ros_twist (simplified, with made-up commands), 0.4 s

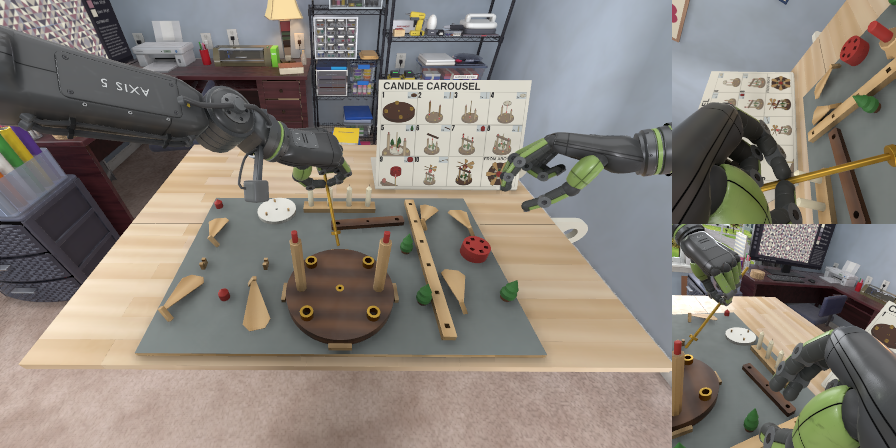R 471 -285 239, -3 55 -84, 72 59 37, 27, tips 15 26 124, 24 68 125, 7 68 126, -10 40 66, -22 39 59. L 556 14 197, 42 -13 -90, -19 96 -23, 0, tips 18 -37 106, 20 -52 108, 6 -45 63, -10 -43 56, -22 -42 51. Base. Head 0 42. Camera 106 -2 502, 74 0 -67, 0 -100 0

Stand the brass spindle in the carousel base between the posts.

right_twist: {linear: {x: 0.000, y: 0.000, z: 0.000}, angular: {x: 0.00, y: 0.00, z: 0.00}}
right_gripper: {position: 0.026}
right_thumb: {thumb_x: 0.000, thumb_y: 0.000, thumb_z: 0.000}
right_index: {index_x: 0.000, index_y: 0.000, index_z: 0.000}
right_middle: {middle_x: 0.000, middle_y: 0.000, middle_z: 0.000}
right_ring: {ring_x: 0.000, ring_y: 0.000, ring_z: 0.000}
right_little: {little_x: 0.000, little_y: 0.000, little_z: 0.000}
left_twist: {linear: {x: -0.031, y: -0.038, z: 0.020}, angular: {x: 0.16, y: -0.70, z: -0.15}}
left_gripper: {position: 0.000}
left_thumb: {thumb_x: 0.000, thumb_y: 0.000, thumb_z: 0.000}
left_index: {index_x: 0.000, index_y: 0.000, index_z: 0.000}
left_middle: {middle_x: 0.000, middle_y: 0.000, middle_z: 0.000}
left_ring: {ring_x: 0.000, ring_y: 0.000, ring_z: 0.000}
left_little: {little_x: 0.000, little_y: 0.000, little_z: 0.000}
cmd_vel: {linear: {x: 0.000, y: 0.000}, angular: {z: 0.000}}
head: {pan: 0.00, tilt: 0.00}
